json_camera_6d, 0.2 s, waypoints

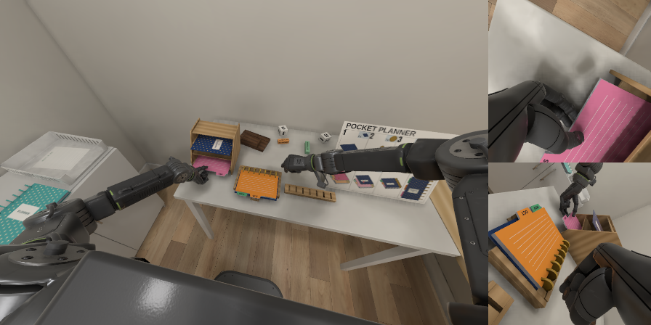R 184 36 698, -7 31 95, -97 -26 1, 0, tips 18 37 68, 14 40 104, 5 36 63, -8 34 55, -19 32 50. L -183 36 776, 50 -40 77, 19 -82 -54, 14, tips 12 -26 104, 20 -52 105, 5 -52 106, -9 -34 55, -18 -33 50. Base. Camera 1466, 0 -63 -78
{"right": {"position": [0.184, 0.036, 0.698], "rotation": [-0.246, 0.915, -0.321, -0.966, -0.257, 0.010], "gripper": 0.000, "thumb": [0.018, 0.037, 0.068], "index": [0.014, 0.040, 0.104], "middle": [0.005, 0.036, 0.063], "ring": [-0.008, 0.034, 0.055], "little": [-0.019, 0.032, 0.050]}, "left": {"position": [-0.183, 0.036, 0.776], "rotation": [-0.848, -0.414, 0.331, 0.188, -0.819, -0.542], "gripper": 0.014, "thumb": [0.012, -0.026, 0.104], "index": [0.020, -0.052, 0.105], "middle": [0.005, -0.052, 0.106], "ring": [-0.009, -0.034, 0.055], "little": [-0.018, -0.033, 0.050]}, "base": [0.000, 0.000, 0.000]}

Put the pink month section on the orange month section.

{"right": {"position": [0.184, 0.036, 0.698], "rotation": [-0.246, 0.915, -0.320, -0.966, -0.257, 0.009], "gripper": 0.000, "thumb": [0.019, 0.037, 0.067], "index": [0.014, 0.040, 0.105], "middle": [0.005, 0.037, 0.063], "ring": [-0.008, 0.034, 0.055], "little": [-0.019, 0.033, 0.051]}, "left": {"position": [-0.178, 0.030, 0.781], "rotation": [-0.848, -0.413, 0.331, 0.188, -0.819, -0.541], "gripper": 0.013, "thumb": [0.012, -0.026, 0.104], "index": [0.020, -0.053, 0.105], "middle": [0.005, -0.052, 0.105], "ring": [-0.009, -0.034, 0.054], "little": [-0.018, -0.033, 0.050]}, "base": [0.000, 0.000, 0.000]}
